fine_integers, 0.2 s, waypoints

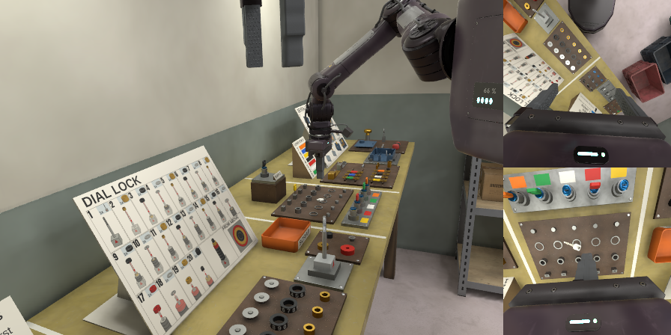R 126 -623 105, 0 0 -100, 69 73 0, 0. L 514 -7 474, 0 0 -100, 0 100 0, 110. Base. Camera 674 413 471, -28 -92 -27, -95 31 -6
12552,-62306,10494,11626,29125,-35,0,51360,-708,47441,-11,-31385,-48,11000,0,0,0

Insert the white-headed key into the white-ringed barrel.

12108,-62814,10609,10090,29702,-21,2600,51242,-611,47536,-5,-31399,-26,11000,-3,-19,-4
